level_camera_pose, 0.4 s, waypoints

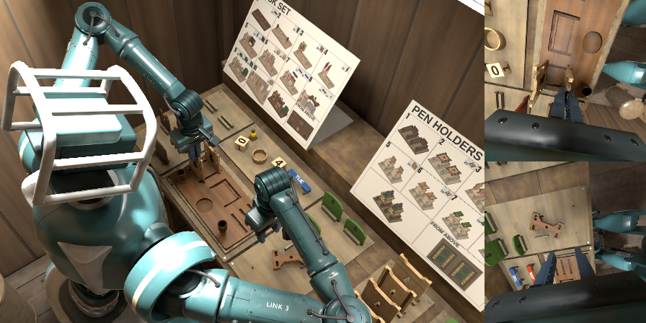R 57 1032 559, 0 100 0, -78 0 -63, 36. L -141 1083 832, 0 100 0, -81 0 -59, 5. Base. Camera 1191, 0 80 60, 100 1 0
R514758390500600500422500437036 L465771458500600500419500441005 B500500500

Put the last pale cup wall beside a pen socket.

L465771458500600500419500441000
